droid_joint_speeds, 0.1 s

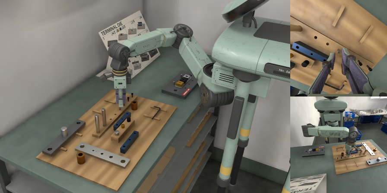R joints 44 108 -78 118 -69 92 41, 615 129 917, 0 0 -100, 57 -82 0, 18. Torso joints 604. Base. Camera -77 1091 1707, 43 -72 -54, -86 -51 1

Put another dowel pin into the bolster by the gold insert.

[0.00, -0.06, -0.10, 0.05, -0.09, -0.07, 0.02, 0.85, 0.000, 0.000, 0.000, 0.00]
